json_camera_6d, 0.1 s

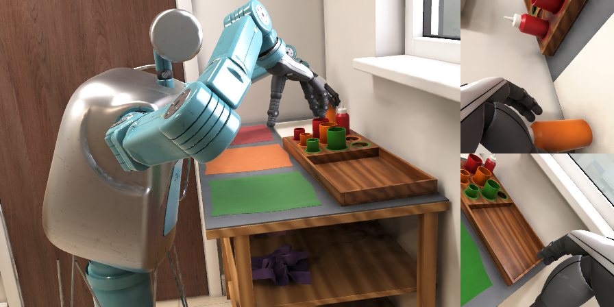R 134 -76 1030, 9 96 28, 88 -21 43, 96, tips 15 -12 123, 21 106 124, 4 106 125. L 345 -178 1779, 53 70 48, -50 -20 85, 58, tips 15 -10 125, 21 -83 126, 4 -83 126. Base. Camera 442, -9 -96 -28
{"right": {"position": [0.134, -0.076, 1.030], "rotation": [-0.464, -0.207, 0.861, 0.881, -0.207, 0.425], "gripper": 0.096, "thumb": [0.015, -0.012, 0.123], "index": [0.021, 0.106, 0.124], "middle": [0.004, 0.106, 0.125]}, "left": {"position": [0.345, -0.178, 1.779], "rotation": [-0.684, 0.688, -0.242, -0.497, -0.196, 0.846], "gripper": 0.058, "thumb": [0.015, -0.010, 0.125], "index": [0.021, -0.083, 0.126], "middle": [0.004, -0.083, 0.126]}, "base": [0.000, 0.000, 0.000]}

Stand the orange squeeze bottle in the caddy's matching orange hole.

{"right": {"position": [0.134, -0.076, 1.029], "rotation": [-0.464, -0.207, 0.861, 0.881, -0.207, 0.425], "gripper": 0.096, "thumb": [0.015, -0.012, 0.123], "index": [0.021, 0.106, 0.124], "middle": [0.004, 0.106, 0.125]}, "left": {"position": [0.349, -0.173, 1.782], "rotation": [-0.683, 0.689, -0.241, -0.497, -0.197, 0.845], "gripper": 0.058, "thumb": [0.015, -0.010, 0.125], "index": [0.021, -0.084, 0.126], "middle": [0.004, -0.083, 0.126]}, "base": [0.000, 0.000, 0.000]}
